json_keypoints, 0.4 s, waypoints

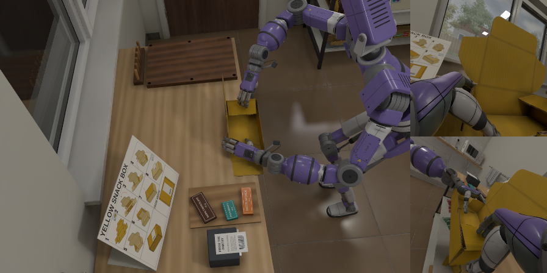R 548 -113 76, 8 15 -99, 52 84 17, 60, tips 15 9 124, 21 84 126, 4 84 125, -12 85 122. L 633 79 30, 31 -82 -48, -89 -6 -46, 89, tips 27 5 124, 21 -98 125, 4 -100 126, -12 -100 122. Base. Camera 733 1101 1429, 2 -61 -80, -100 6 -7
{"right": {"points": [537.7, -131.2, 194.3, 527.3, -146.9, 69.3, 568.5, -80.0, 82.9], "thumb": [14.9, 9.4, 124.2], "index": [21.0, 84.2, 125.5], "middle": [3.9, 84.1, 125.1], "ring": [-12.5, 84.9, 121.7]}, "left": {"points": [595.9, 177.0, 88.7, 584.3, 75.4, 5.5, 680.9, 82.0, 55.4], "thumb": [26.6, 5.2, 123.6], "index": [20.9, -98.0, 125.1], "middle": [4.2, -99.6, 125.7], "ring": [-12.1, -99.5, 122.0]}, "base": [0.0, 0.0, 0.000]}

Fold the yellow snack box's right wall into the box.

{"right": {"points": [550.0, -130.4, 192.3, 542.7, -143.4, 68.3, 570.5, -81.1, 79.4], "thumb": [14.9, 15.3, 124.2], "index": [21.0, 79.2, 125.5], "middle": [3.9, 79.4, 125.0], "ring": [-12.5, 79.9, 121.7]}, "left": {"points": [592.1, 173.1, 78.7, 578.2, 72.9, -7.8, 680.0, 78.5, 46.1], "thumb": [11.5, 16.4, 120.1], "index": [21.8, -97.3, 125.4], "middle": [4.2, -99.8, 125.7], "ring": [-12.1, -99.7, 122.0]}, "base": [-0.4, -0.4, 0.000]}
